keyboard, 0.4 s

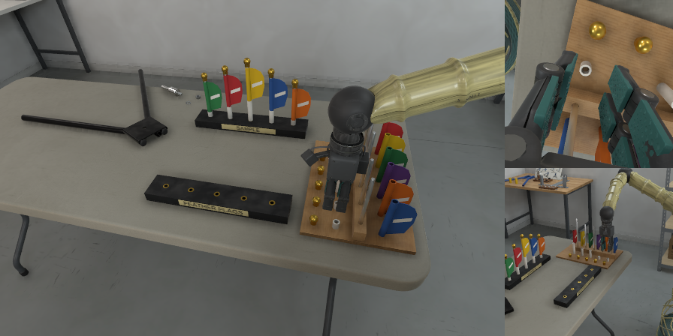R 166 537 493, -1 100 0, 26 0 97, 34. Camera 1394, -3 66 75, 100 5 0

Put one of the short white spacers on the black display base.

> d4 f7 w5
